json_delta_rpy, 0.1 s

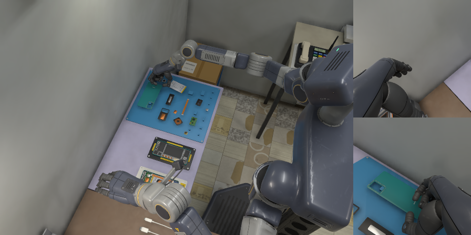R 671 -192 864, -9 27 -96, 95 31 0, 13, tips 18 27 107, 17 67 108, 6 43 74, -10 40 66, -21 39 59. L 453 389 1158, 26 0 -97, -97 0 -26, 96, tips 15 12 123, 21 -106 124, 4 -106 125, -12 -107 122, -28 -104 102. Base. Camera 195 613 2029, 23 -50 -84, -88 -48 4

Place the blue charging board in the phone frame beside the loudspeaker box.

{"right": {"position": {"x": 14.5, "y": -14.1, "z": -1.4}, "rotation": {"roll": -0.2, "pitch": 0.6, "yaw": -4.3}}}
